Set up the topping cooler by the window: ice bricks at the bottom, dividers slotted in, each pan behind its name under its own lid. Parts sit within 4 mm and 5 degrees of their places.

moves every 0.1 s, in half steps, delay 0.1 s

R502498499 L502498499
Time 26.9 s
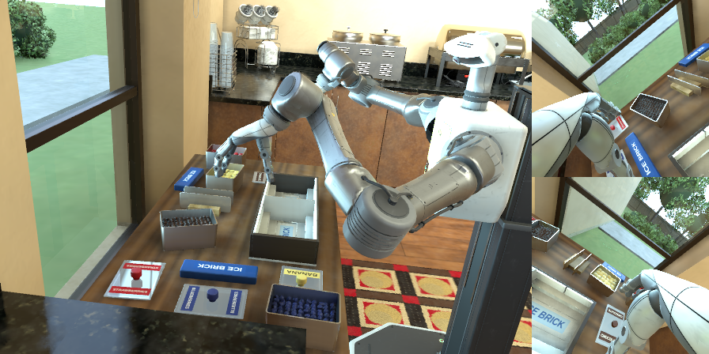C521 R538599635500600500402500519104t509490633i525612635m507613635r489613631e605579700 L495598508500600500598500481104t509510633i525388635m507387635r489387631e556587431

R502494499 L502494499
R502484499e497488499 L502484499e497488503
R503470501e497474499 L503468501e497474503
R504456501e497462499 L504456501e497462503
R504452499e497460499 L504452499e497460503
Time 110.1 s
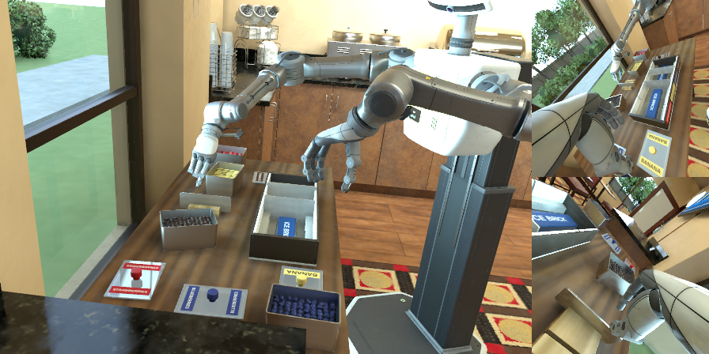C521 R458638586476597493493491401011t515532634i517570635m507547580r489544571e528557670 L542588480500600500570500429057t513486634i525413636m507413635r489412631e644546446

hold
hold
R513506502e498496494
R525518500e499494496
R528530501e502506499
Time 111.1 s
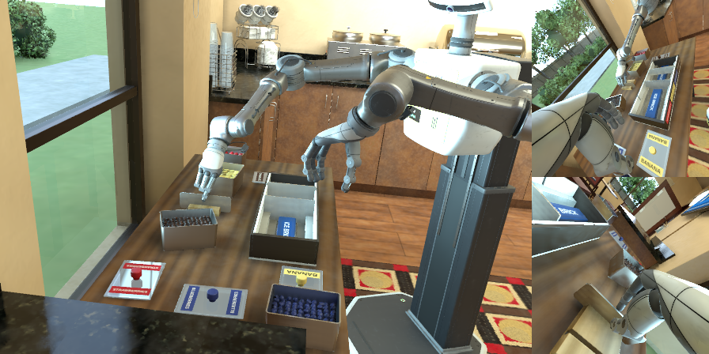C521 R463651586475597493493491401005t516536634i517568635m507547580r489544571e529561670 L542588480500600500570500429057t513486634i525413636m507413635r489412631e644546446

R504510501501500502500i500496500
R503502503t500504500i500496500
Rt501504500i501496500
R503498503i501496500
Rt501504500i501496500
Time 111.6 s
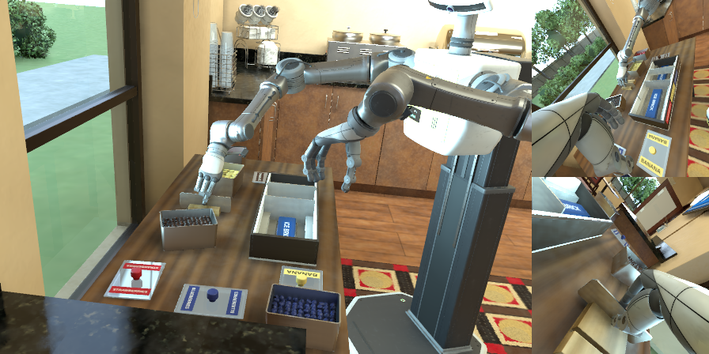C521 R463653586475597493493491401000t517542634i517562635m507547580r489544571e529564669 L542588480500600500570500429057t513486634i525413636m507413635r489412631e644545446

Rt501504500i500496500
Rt500499500i500498500
Rt501515494i502485494m500500498r500500499
Rt504531485i506470484m500500496r500500497
Rt506542475i509462474
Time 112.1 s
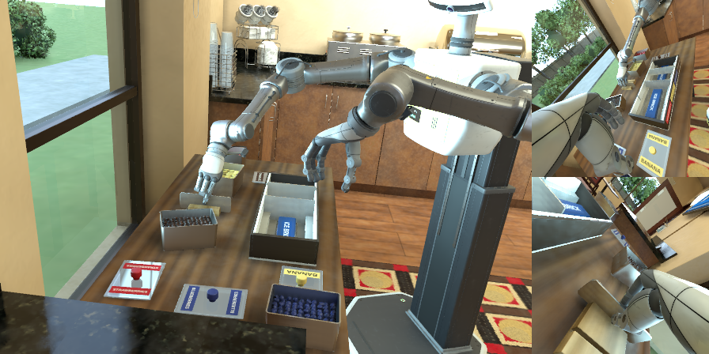C521 R463653586475597493493491401000t517544634i518558635m507547579r489544571e529563669 L542588480500600500570500429057t513486634i525413636m507413635r489412631e644545446

Rt505540476i508463475m500500497r500500497
Rt505541476i508462475m500500497r500500497
Rt505540476m500500497r500500497
R503494501t505540477i508462475m500500497r500500497
R503478501t505540477m500500497r500501497
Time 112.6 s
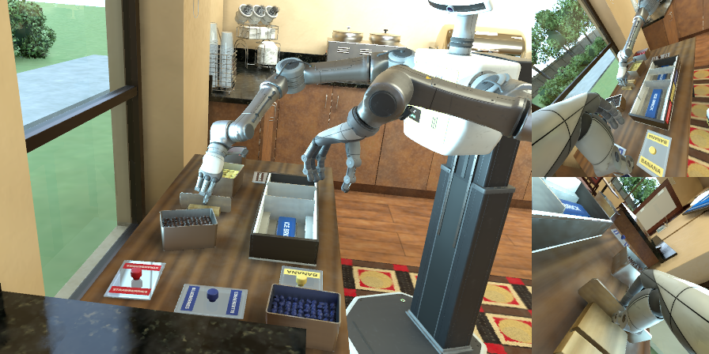C521 R463653586475597493493491401000t518545633i518557635m507547574r489544565e529563669 L542588480500600500570500429057t513486634i525413636m507413635r489412631e644545446

R504458501t505540477m500500497r500501497
R517436494t505539477m500500497r500501497e492444503
R532420483t505539477m500500497r500501498e494416502
R547418471500502500500t505539477m500501498e494408489
R561428463t505539477m500501498r500502499e499436498
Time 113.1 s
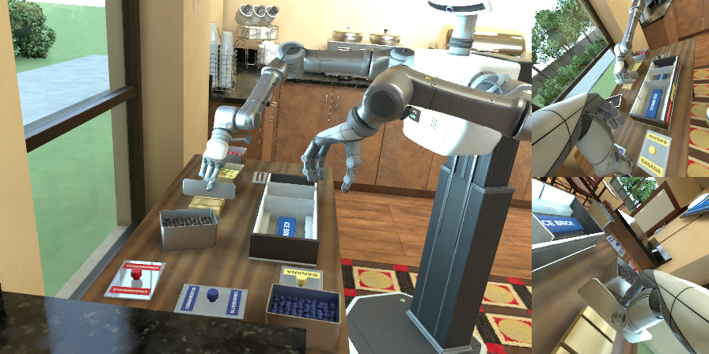C521 R466641584474596493493491401000t518545633i518557635m507547569r489545561e528550671 L542588480500600500570500429057t513486634i525413636m507413635r489412631e644546446

R560448465t505539477
R551470475t505539477
R534484487t505539477
R525488487t505539477
R535490480t505539477
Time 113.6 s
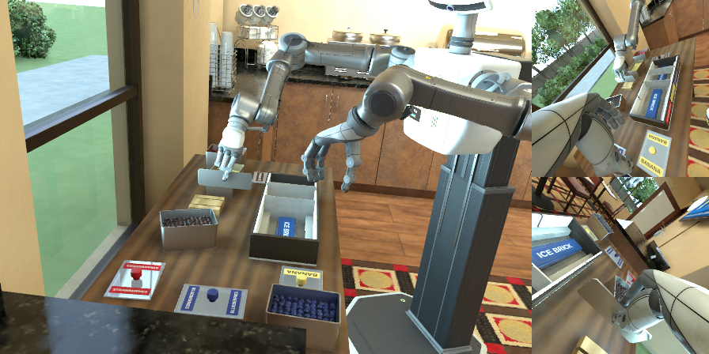C521 R479628575474596494492491401000t518545633i518557635m507548568r489547560e529543674 L542588480500600500570500429057t513486634i525413636m507413635r489412631e643545446

R553488470t505539477
R572490457t505539477
R587496450t505539477
R591498444t505539477
R590498442t505539477
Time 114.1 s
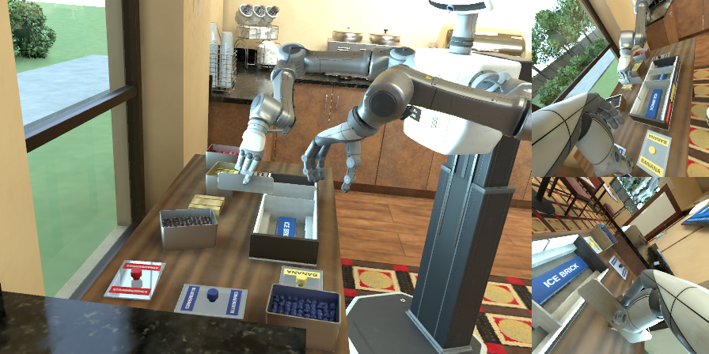C521 R494626565475597494492491401000t518545633i518557635m507548568r489547560e529551675 L542588480500600500570500429057t513486634i525413636m507413635r489412631e644545446

R592500442t505539477e497540459
R593500444t505539477e497536453
R588502447t505539477e498534450
R578508455t505539477e501534451
R551516470t505539477
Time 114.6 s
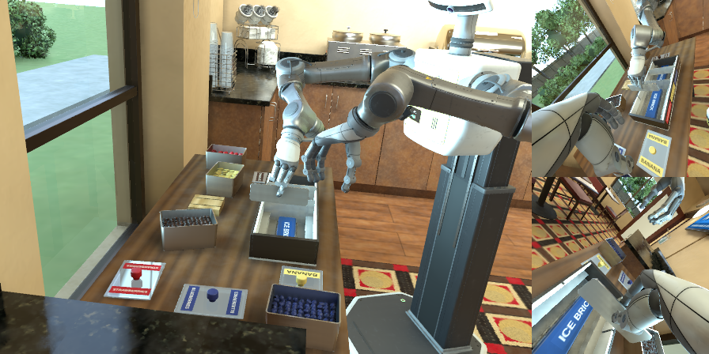C521 R521627548475596494492491401000t518545633i518557635m507548568r489547560e528562664 L542588480500600500570500429057t513486634i525413636m507413635r489412631e643546446

R523524488t505539477
R508518499t505539477
R501506504t505539477
Rt505539477
R503498501t505539477
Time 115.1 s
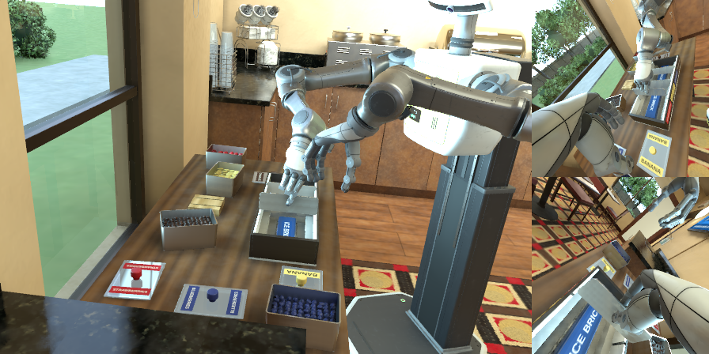C521 R525631545475597493492491401000t518545633i518557635m507548568r489547560e529568660 L542588480500600500570500429057t513486634i525413636m507413635r489412631e643546446

R503498501t504539477i508461475
Rt504539477
Rt504539477
Rt504539477
Rt504539477
R501498504t504539477
Rt504539477
Rt504539477i508461474
Rt504539477
Rt504539477
R501500504498502501500t504539477
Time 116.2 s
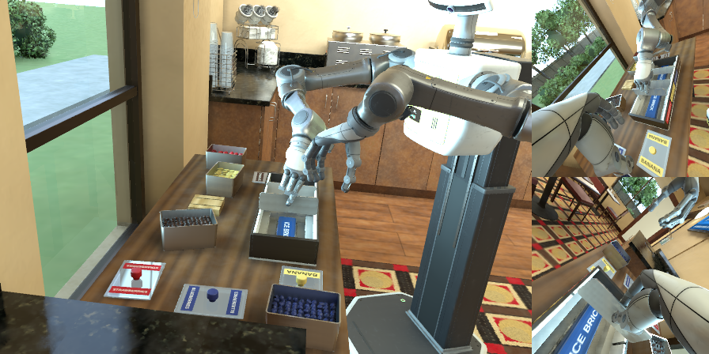C521 R525631545475597493492491401000t518546633i518558635m507548568r489547560e529568660 L542588480500600500570500429057t513486634i525413636m507413635r489412631e643546446

R501506504496502501500t504539477
R504510505496500499500t504539477
R504510505494500500500t504539477
R501506504t504539477
R501502504498500501500t504539477
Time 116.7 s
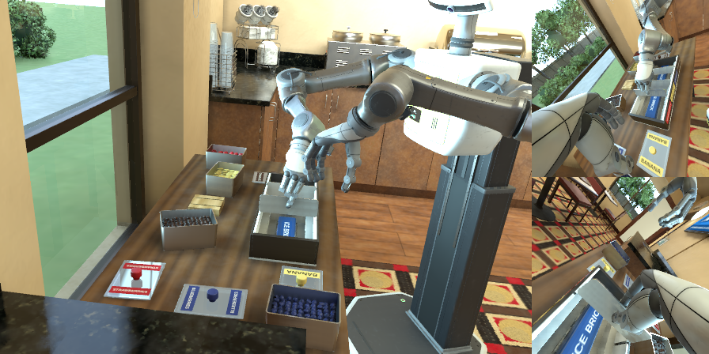C521 R526633545475596490491488401000t518546633i518558635m507548568r489547560e530573662 L542588480500600500570500429057t513486634i525413636m507413635r489412631e643546446

Rt504539477
Rt504539477
Rt504539477
Rt504539477
Rt504539477
R501500502t504539477
R501504502497500499500t504539477
R503504503t504539477
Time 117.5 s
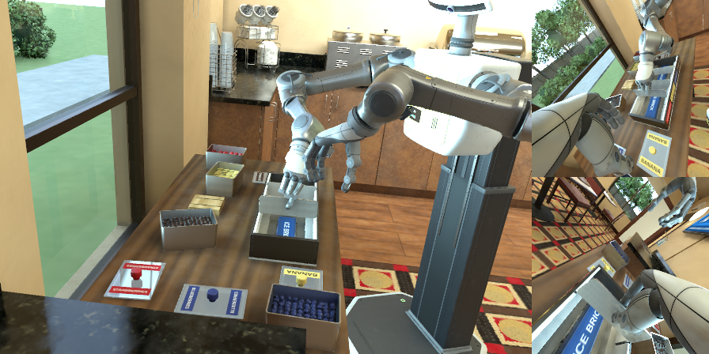C521 R525634545475596489491487401000t518546633i518558635m507548568r489547560e531574662 L542588480500600500570500429057t513486634i525413636m507413635r489412631e643546446

R502502506t504539477
Rt504539477
R502500499t504539477
R501498497t504539477
R502498499t504539477
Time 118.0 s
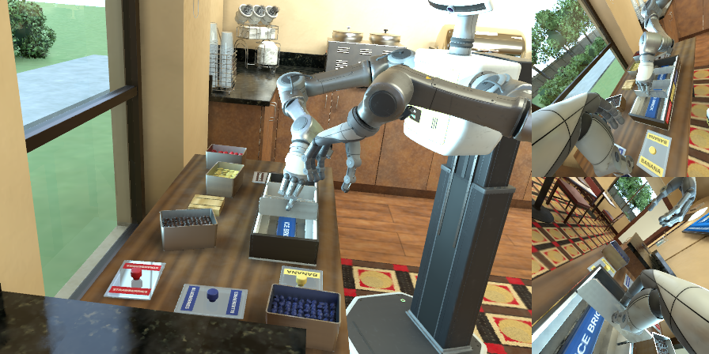C521 R526635546475596489491486401000t518546633i518558635m507548568r489547560e531575663 L542588480500600500570500429057t513486634i525413636m507413635r489412631e643546446

Rt504539477
R503500508t504539477
Rt504539477
Rt504539477
R501498502t504539477
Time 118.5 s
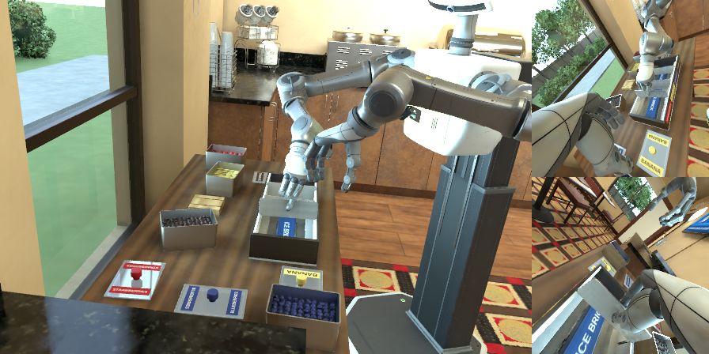C521 R526635546475596489491486401000t518546633i518558635m507548568r489547560e531575663 L542588480500600500570500429057t513486634i525413636m507413635r489412631e643546446

R501500497t504539477
R501502497t504539477
R501504502t504539477
R502506506t504539477
R501504504t504539477
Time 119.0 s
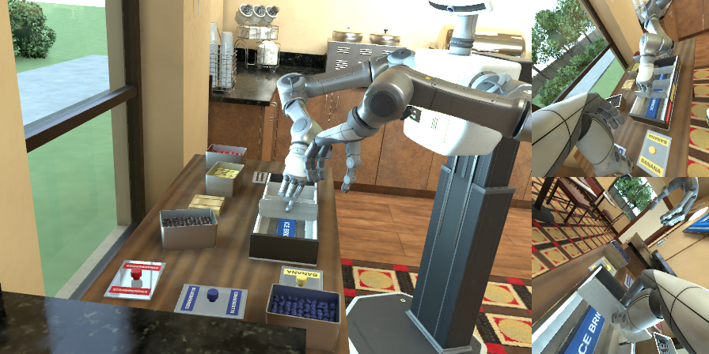C521 R526637545475596489491486401000t518546633i518558635m507548568r489547560e531576663 L542588480500600500570500429057t513486634i525413636m507413635r489412631e643546446

Rt504539477
Rt504539478
R503498503t504539478
Rt504539478
Rt504539478
R501504502t504539478
R501514502t504539478
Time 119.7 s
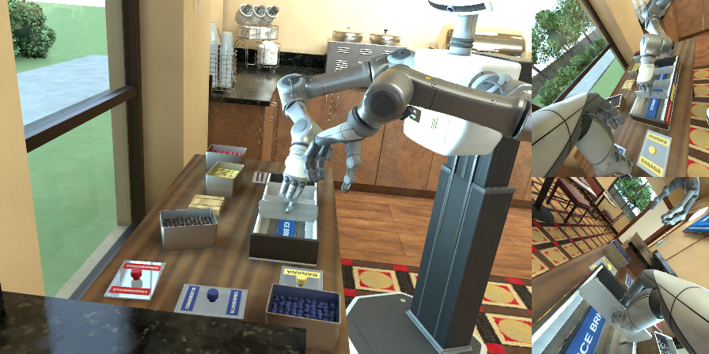C521 R526637546475596489491486401000t518546634i518558635m507548568r489547560e532577663 L542588480500600500570500429057t513486634i525413636m507413635r489412631e643546446

R503522501t504539477
R503528503t504539477
R501526504t504538477
R501522502t504538478
R503516501t501521491i504478490
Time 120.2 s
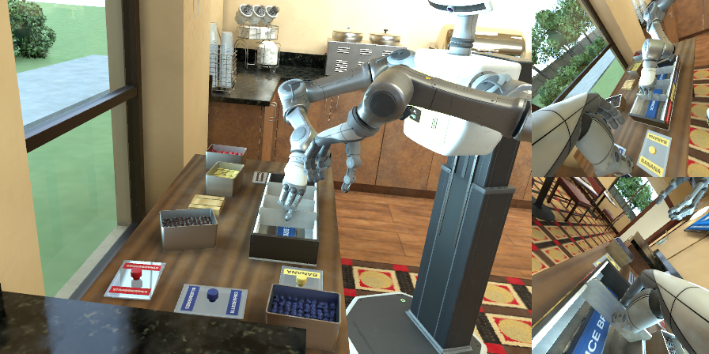C521 R526644545475596489491486401000t518546633i518558635m507548568r489547560e533582663 L542588480500600500570500429057t513486634i525413636m507413635r489412631e643546446

Rt500499500i500499500
Ri500501500
R501498504
Rt500500499i500500499
R501498502i500500499
